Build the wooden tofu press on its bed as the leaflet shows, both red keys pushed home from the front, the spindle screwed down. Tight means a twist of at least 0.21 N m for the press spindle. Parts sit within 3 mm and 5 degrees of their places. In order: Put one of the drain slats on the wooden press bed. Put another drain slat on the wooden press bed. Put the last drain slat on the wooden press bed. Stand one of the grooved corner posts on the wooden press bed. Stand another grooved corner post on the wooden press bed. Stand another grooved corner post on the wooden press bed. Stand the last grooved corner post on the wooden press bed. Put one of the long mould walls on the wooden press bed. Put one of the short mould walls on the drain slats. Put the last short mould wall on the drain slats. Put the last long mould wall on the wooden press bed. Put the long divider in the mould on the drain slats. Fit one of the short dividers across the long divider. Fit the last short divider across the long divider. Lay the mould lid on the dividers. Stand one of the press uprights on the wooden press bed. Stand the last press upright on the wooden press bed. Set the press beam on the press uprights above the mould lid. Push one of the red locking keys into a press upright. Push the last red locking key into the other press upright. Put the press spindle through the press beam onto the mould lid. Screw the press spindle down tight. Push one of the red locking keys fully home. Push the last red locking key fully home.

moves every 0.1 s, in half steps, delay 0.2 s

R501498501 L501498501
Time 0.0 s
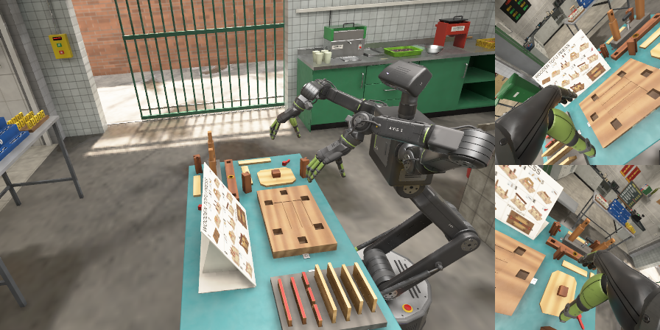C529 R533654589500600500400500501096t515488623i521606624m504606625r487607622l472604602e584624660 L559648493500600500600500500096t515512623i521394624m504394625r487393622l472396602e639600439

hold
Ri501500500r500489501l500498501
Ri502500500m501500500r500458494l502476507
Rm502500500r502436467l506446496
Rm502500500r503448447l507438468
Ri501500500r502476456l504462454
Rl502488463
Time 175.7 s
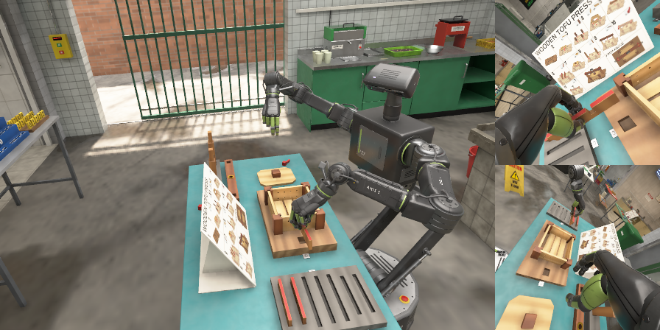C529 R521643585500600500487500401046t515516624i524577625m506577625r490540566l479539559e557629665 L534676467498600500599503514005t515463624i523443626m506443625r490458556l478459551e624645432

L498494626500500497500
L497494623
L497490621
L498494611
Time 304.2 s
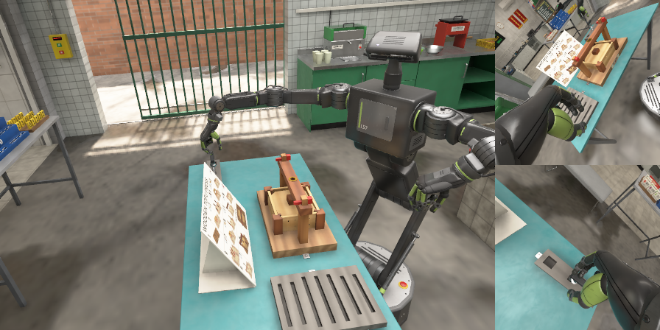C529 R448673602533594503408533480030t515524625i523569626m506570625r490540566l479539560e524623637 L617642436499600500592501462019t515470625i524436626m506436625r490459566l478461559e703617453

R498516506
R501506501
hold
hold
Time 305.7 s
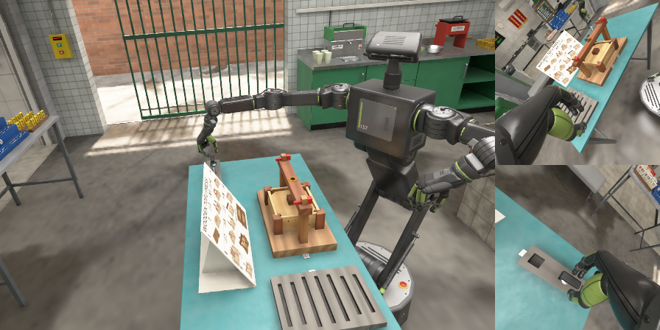C529 R444680607534594505407534487030t515524625i523569626m506569625r490540566l479539560e522625632 L617642436499600500592501462019t515470625i524436626m506436625r490459566l478461559e703617453

R501526501t500506500i500493500m500495500
R501512501499500501500t500501500i500493500m500495500
Ri500499500m500495500
Rt500504499i500497499m500499500
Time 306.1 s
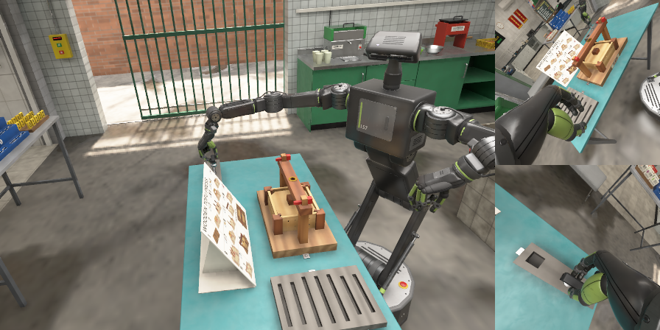C529 R444687607534594505407534488021t515529625i524563626m506564625r490540566l479539560e522628632 L617642436499600500592501462019t515470625i524436626m506436625r490459566l478461559e703617453

Rt501512497i500496498m500499499r500500499l500500499
Rt501518495i499492497m500496497r500500497l500500497
Rt502521494i498490497m500493497l501500497
R503498500t502519494m500492497r500500497
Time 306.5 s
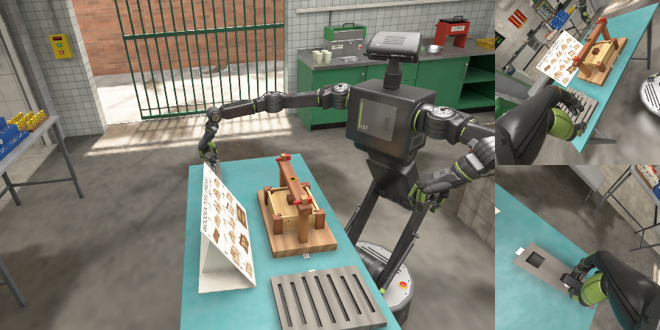C529 R444687608533594505407533487019t515529625i524562626m506563625r490540566l479539559e523628632 L617642436499600500592501462019t515470625i524436626m506436625r490459566l478461559e703617453

Ri498489497r500500497l501501498
R504484501m499492497l500500498
R503460503r500500497l500500498
R503438500500498500500r500500497l500500498
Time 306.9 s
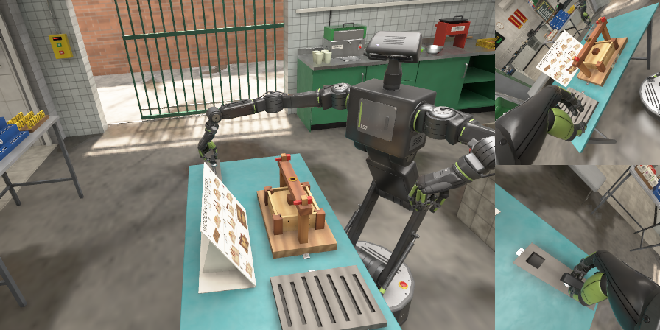C529 R444687607533594505407533487017t515531624i524562626m507563625r490540562l479540556e523628632 L617642436499600500592501462019t515470625i524436626m506436625r490459566l478461559e703617453

R508424497501496499500
R520430483501484499500r500501497l500501498
R539446465499466499500e507482522
R552462450499452499500e510486528
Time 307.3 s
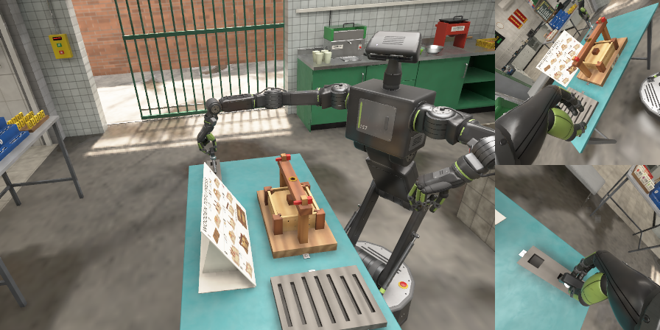C529 R444675607533594506407533485016t515531624i524562626m506563625r491540559l479540553e523624634 L617642436499600500592501462019t515470625i524436626m506436625r490459566l478461559e703617453

R560466444501444499500t502516495r499501499l500501499
R562468442501442499500
R562466442499442499500
R563466441499442499500r500501499
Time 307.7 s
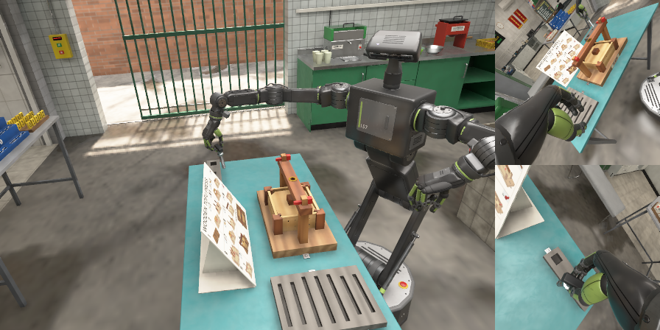C529 R454668598530594516416534458016t515532624i524562626m506563625r490541557l478541552e525621639 L617642436499600500592501462019t515470625i524436626m506436625r490459566l478461559e703616453

R562466442499442499500
R562466442499440499500
R563468444500442497500
R565466442500442497500
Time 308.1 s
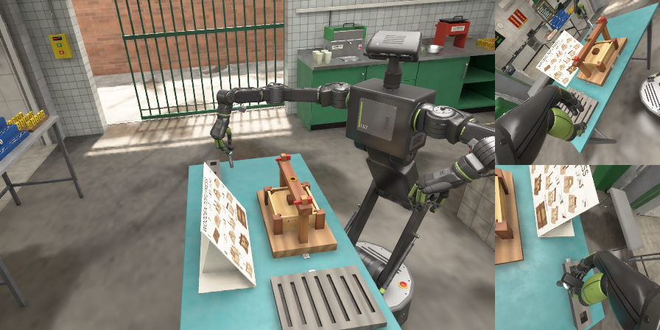C529 R468660585518594528446534423016t515532624i524562626m506563625r490542556l478542551e525621641 L617642436499600500592501462019t515470625i524436626m506436625r490459566l478461559e703616453

R563466444499442499500e492488479
R563466444499442499500
R562468445501442499500
R562468445501442499500
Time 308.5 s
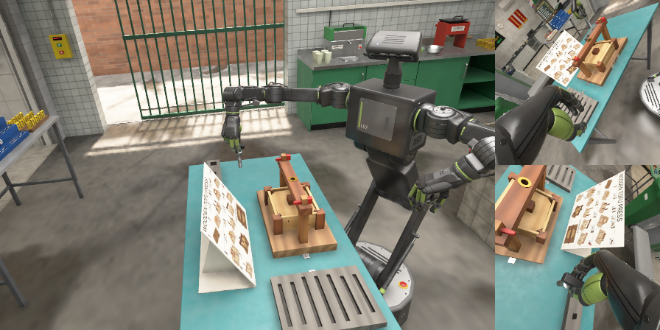C529 R480654573505594533484534407016t515532624i524562626m506563625r490542556l478542551e524619637 L617642436499600500592501462019t515470625i524436626m506436625r490459566l478461559e703616453

R562466445499444499500
R563466447499444499500
R564468449500442500500
R561468450500442500500
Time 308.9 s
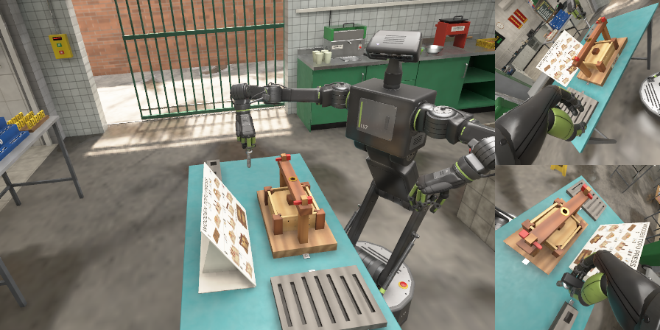C529 R491648562492594533520534408016t515532624i524562626m506563625r490542556l478542551e521618629 L617642436499600500592501462019t515470625i524436626m506436625r490459566l478461559e703616453

R562466448500442497500e492482440
R562468448500442497500
R561468450500444500500e498474442
R562468448500442500500e502462443
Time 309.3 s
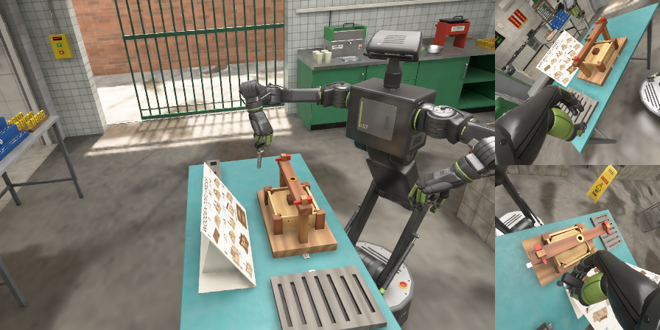C529 R506641549478594526561534429016t515532624i524562626m506563625r490542556l478542551e519615618 L617642436499600500592501462019t515470625i524436626m506436625r490459566l478461559e703616453

R561466450500442500500e505454437
R561466450499442499500e509450441
R559468451499444499500e513450440
R558470453501444499500e519452437
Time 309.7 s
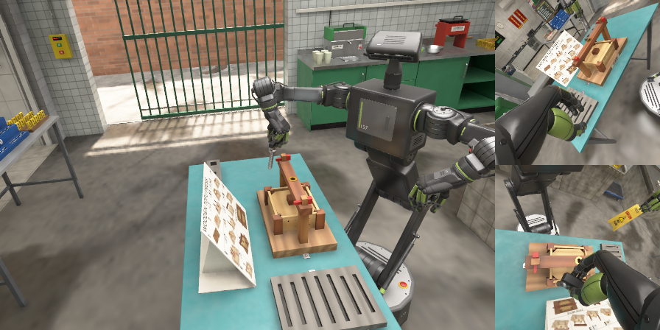C529 R518634536469594514586535461016t515532624i524562626m506563625r490542556l478542551e519608606 L617642436499600500592501462019t515470625i524436626m506436625r490459566l478461559e703617453

R557468454500444500500e522456434
R549480460500452500500e521466446
R537502471499464499500e515482462
R522516485499478499500
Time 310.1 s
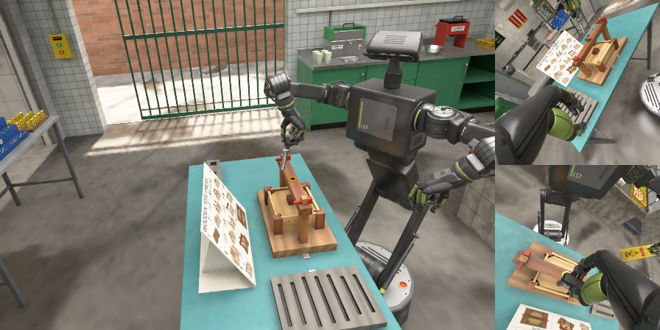C529 R531628525466594501594534500016t515532624i524562626m506563625r490542556l478542551e523598593 L617642436499600500592501462019t515470625i524436626m506436625r490459566l478461559e703616453

R508522497
R503518503500498500500t502515496i498488496m500491496r500501500
hold
hold
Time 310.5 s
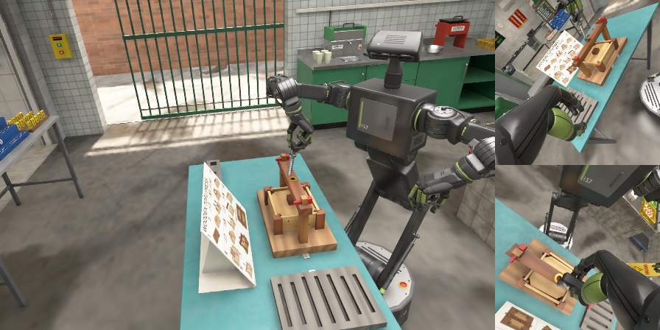C529 R535632521467594496593534513016t515532624i524562626m506563625r490542556l478542551e525597588 L617642436499600500592501462019t515470625i524436626m506436625r490459566l478461559e703616453

hold
hold
hold
R499498507
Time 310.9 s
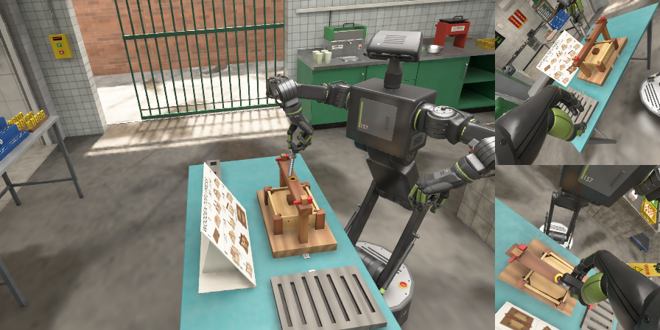C529 R535633521466594496593534513016t515531624i523561626m507562625r490543556l478542551e524597588 L617642436499600500592501462019t515470625i524436626m506436625r490459566l478461559e703616453

hold
hold
hold
hold
hold
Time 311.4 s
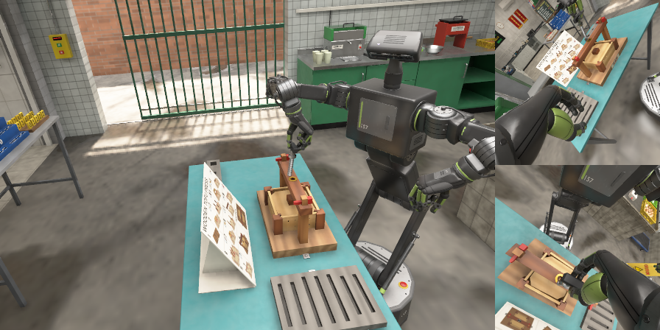C529 R535633522467594496593534513016t515531625i523561626m507562625r490543556l478542551e524597588 L617642436499600500592501462019t515470625i524436626m506436625r490459566l478461559e703616453

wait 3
R500498503500502497500
R497500503499504492500
R497500503501504490500
R497500503501504490500
R500500503501504490500
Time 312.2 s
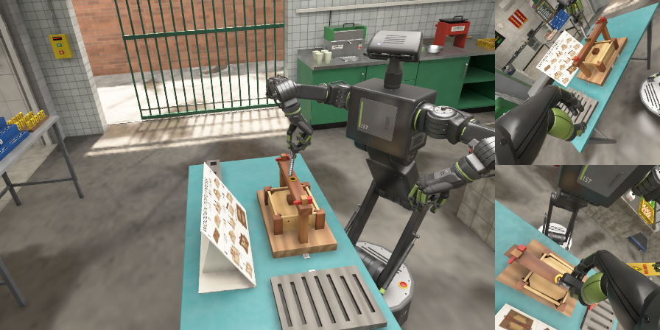C529 R534633521469595496594531511016t515531625i523561626m507562625r490543556l478542551e524598588 L617642436499600500592501462019t515470625i524436626m506436625r490459566l478461559e703616453

R500498503501502493500
hold
R502498504
R502498504
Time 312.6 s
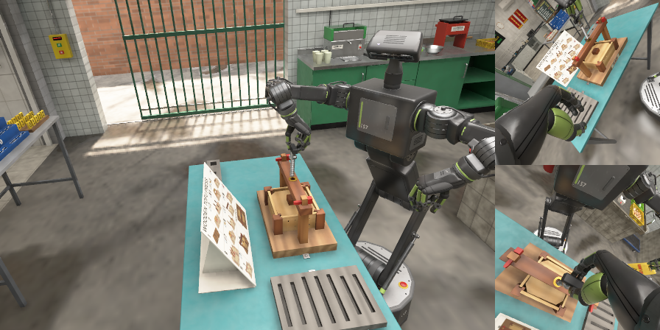C529 R534634521476597498597524509016t515531625i523561626m507562625r490543556l478542551e524600588 L617642436499600500592501462019t515470625i524436626m506436625r490459566l478461559e703616453

hold
hold
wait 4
R502510504499502499500
R503524503
